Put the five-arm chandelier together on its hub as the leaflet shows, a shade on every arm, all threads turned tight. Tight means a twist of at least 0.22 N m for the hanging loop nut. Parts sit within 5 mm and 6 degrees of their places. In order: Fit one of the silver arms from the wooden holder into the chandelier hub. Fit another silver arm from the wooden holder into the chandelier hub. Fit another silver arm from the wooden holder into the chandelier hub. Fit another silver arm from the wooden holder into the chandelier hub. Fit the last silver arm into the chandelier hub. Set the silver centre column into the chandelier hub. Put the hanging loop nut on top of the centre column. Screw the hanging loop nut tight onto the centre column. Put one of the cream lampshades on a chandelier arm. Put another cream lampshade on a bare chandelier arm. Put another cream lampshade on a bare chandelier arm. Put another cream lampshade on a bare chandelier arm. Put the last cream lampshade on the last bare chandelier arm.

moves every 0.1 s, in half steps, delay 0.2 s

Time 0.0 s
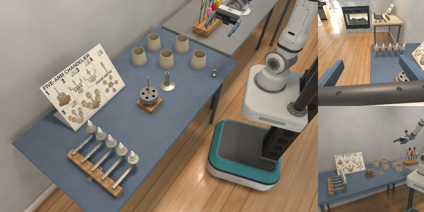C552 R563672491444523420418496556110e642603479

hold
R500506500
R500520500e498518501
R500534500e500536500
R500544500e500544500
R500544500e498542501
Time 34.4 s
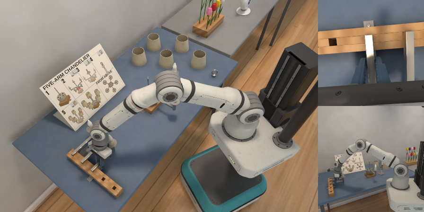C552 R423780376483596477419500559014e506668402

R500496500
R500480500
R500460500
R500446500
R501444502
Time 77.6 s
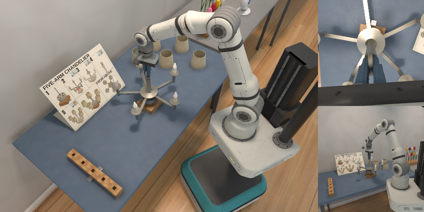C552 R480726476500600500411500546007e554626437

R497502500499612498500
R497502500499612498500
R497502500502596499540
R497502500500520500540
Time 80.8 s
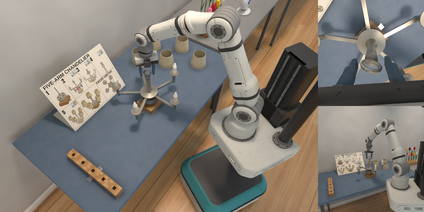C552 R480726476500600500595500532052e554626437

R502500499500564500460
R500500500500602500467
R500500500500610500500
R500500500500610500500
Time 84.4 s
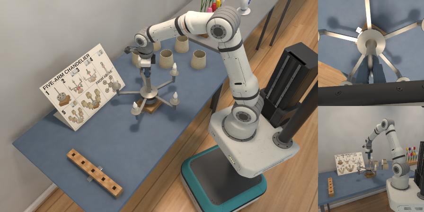C552 R480727475500600500490500600008e554626437

R500500500500392500500
R500500500500392500500
R500500500498392501500
R500498500497392500500
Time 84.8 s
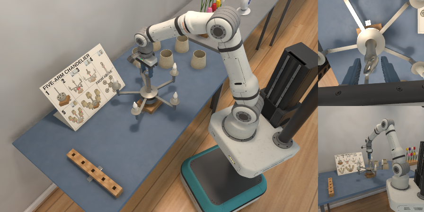C552 R480726476500600500420500560044e554626437

R500500500500390500500
R500500500500390500500
R502500499500392500500
R500500500500392500500
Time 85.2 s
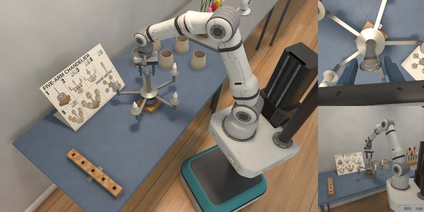C552 R480726476500600499402500483052e554626437

R500500500500390500500
R500498500500390500500
R500500500498392501500
R500500500498392501500
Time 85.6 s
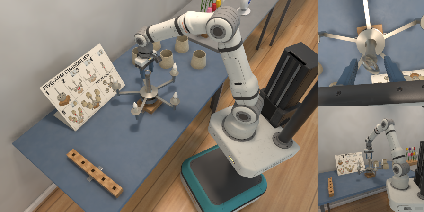C552 R480726475500600500446500416052e553626437

R501500502500392500500
R500500500500392500500
R500500500500392500500
R500500500500390500500
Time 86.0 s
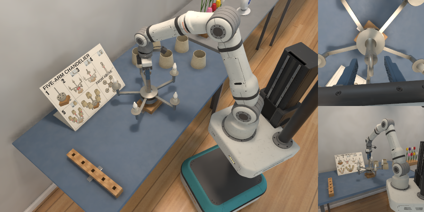C552 R480726476500600499525499403052e554626437

R500498500500390500500
R500498500498392501500
R500500500498392501500
R500500500501392502500
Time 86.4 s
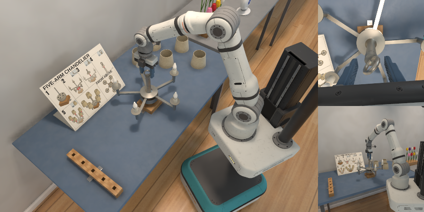C552 R480726475500600500588499452052e553626437

R500500500501390502460
R500500500500390500460
R500500500499406498460
R500500500500484500500
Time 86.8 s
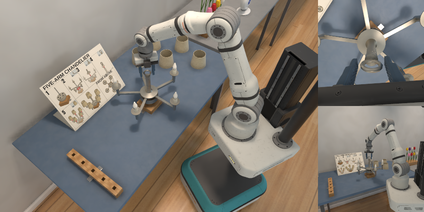C552 R480726475500600500595500532052e554626437

R500498500500564500460
R500498500500602500465
R500500500500610500500
R500500500500610500500
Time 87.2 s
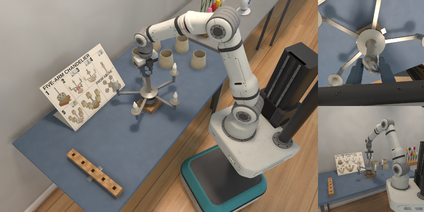C552 R480726476500600500589500546025e553626437

R499500498500610500500
R499500498502610499500
R499500498502608499500
R499500498500608500500
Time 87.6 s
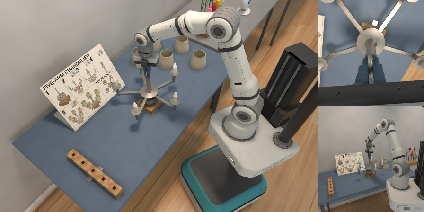C552 R480726476500600499594500466007e554626437

R497500500500610500500
R497500500500610497500
R497500500499608498500
R498500501500608500500
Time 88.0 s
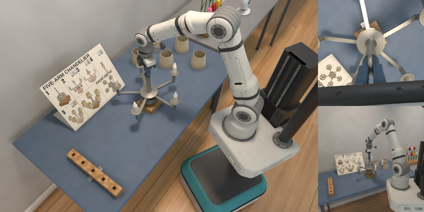C552 R480726475499600500539500408007e554626437

R498500501500610500500
R498500501499610498500
R498500501499608498500
R498500501499608498500
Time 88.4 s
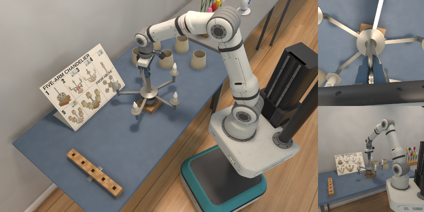C552 R480726475500600500459500409007e554626437

R498500501499608498500
R498498501499610498500
R498498501500610500500
R498498501500608500500
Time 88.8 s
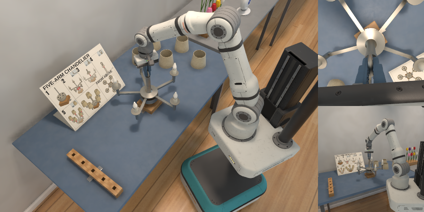C552 R480726475500600500405500467007e554626437

R498498501500608500500
R498498501500610500500
R498498501500610500500
R500498500500608500500
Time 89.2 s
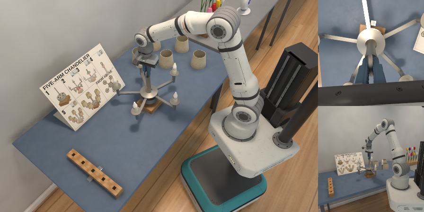C552 R480726475500600500412500547007e554626437

R500498500499608498500
R500498500499610498500
R500498500499602498500
R500498500499564498500
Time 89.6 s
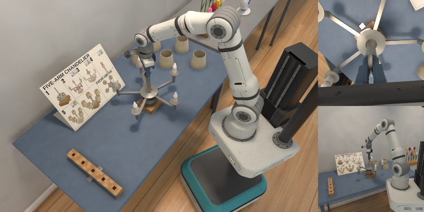C552 R480726475500600500475500597007e554626437

hold
hold
hold
R500498500500454500540
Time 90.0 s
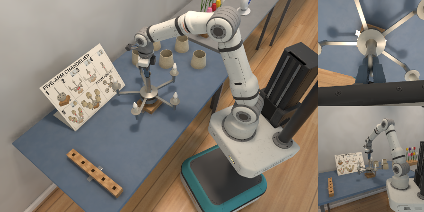C552 R480727475499600500523501597007e554626437

R500498500500408500540
R500498500499392498540
R500500500499392498538
R500500500500392500500
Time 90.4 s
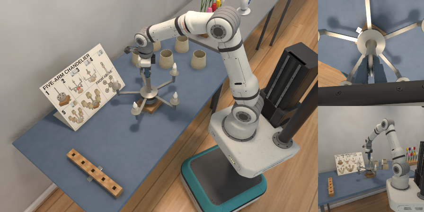C552 R480726476500600500490500599014e554626437

R500500500498392501500
R500500500498390501500
R500500500500390500500
R500500500500392500500
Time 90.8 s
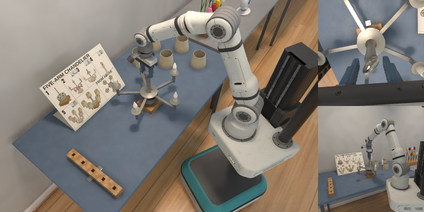C552 R480726475500600500420500561050e553626437

R500500500500392500500
R501500502498392501500
R502500499498392501500
R500500500500390500500
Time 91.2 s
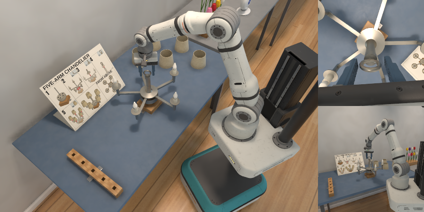C552 R480726476500600500401500483052e553626437

R500500500500390500500
R500500500500392500500
R500498500500392500500
R500498500500392500500
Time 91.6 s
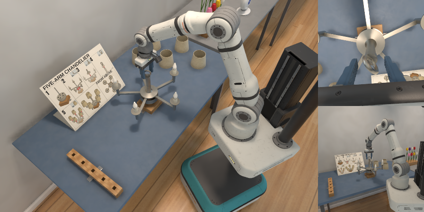C552 R480726476500600499446499416052e553626437

R500500500500392500500
R500500500498390501500
R500500500498390501500
R500500500500392500500
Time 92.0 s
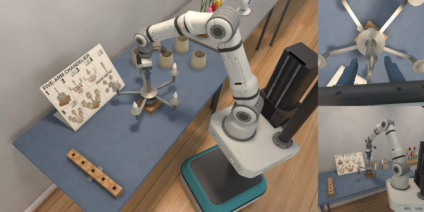C552 R480726476500600500524500403052e553626437

R500500500500392500500
R500500500500392500500
R501500502498392501500
R500498500498390501500
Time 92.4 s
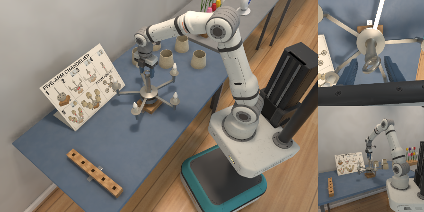C552 R480726475500600499588499452052e553626437

R500498500501390502460
R500500500501392502460
R500500500500406500460
R500500500500482500460
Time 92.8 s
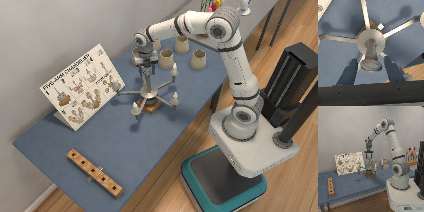C552 R480726476500600500595500532052e553626437

R500500500500564500461
R502500499500602500500
R500500500500610500500
R500500500500610500500
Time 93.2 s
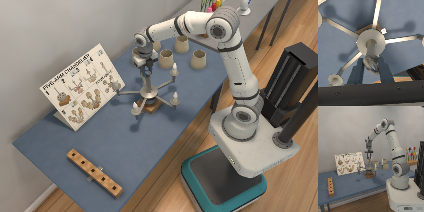C552 R480726476500600500589500546022e553626437

R500498500500610500500
R500498500500608500500
R500498500500608500500
R500498500499610498500
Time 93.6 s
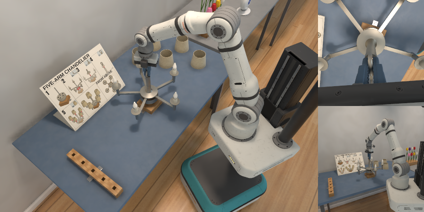C552 R480726475500600500594500466007e554626437

R498498501499610498500
R498498501499608498500
R498498501502608499500
R498498501500610497500
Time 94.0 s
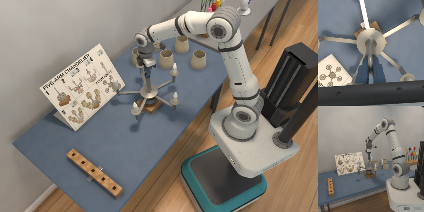C552 R480726475499600499539500408007e554626437

R498498501499610498500
R498498501499608498500
R498498501500608500500
R498498501500610500500
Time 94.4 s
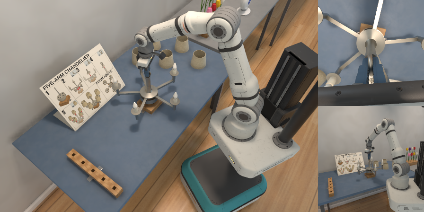C552 R480726475500600500459500409007e554626437

R498498501499610498500
R498498501499608498500
R498498501500608500500
R498498501500610500500
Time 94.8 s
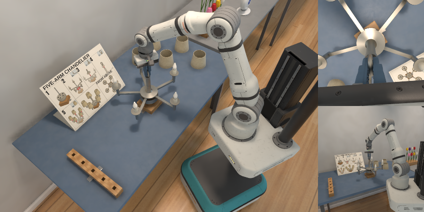C552 R480727475500600500405500468007e554626437

R498498501500610500500
R498498501500610500500
R498498501500608500500
R500498500499608498500
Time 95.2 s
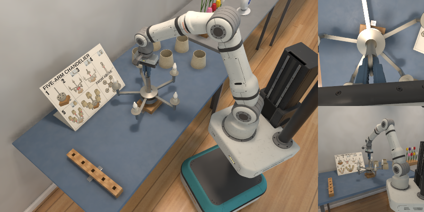C552 R480727475500600500412500548007e554626437

R500498500499610498500
R500498500502610499500
R500498500500594497540
R500498500499522498540
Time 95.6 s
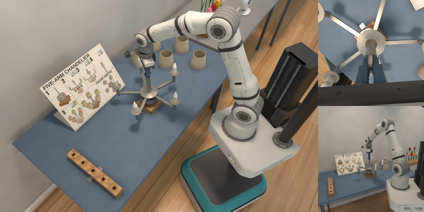C552 R480727475500600499475500597007e554626437

R500498500500444500540
R500500500500408500534
R500500500500402500500
R500500500500402500500
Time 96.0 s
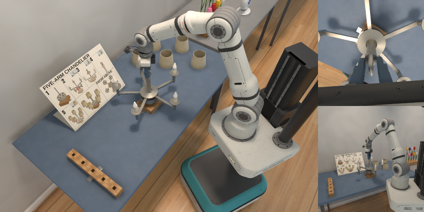C552 R480726476500600499493501600027e554626437

R500498500500400500500
R500498500500400500500
R500500500500402500500
R500500500500402500500
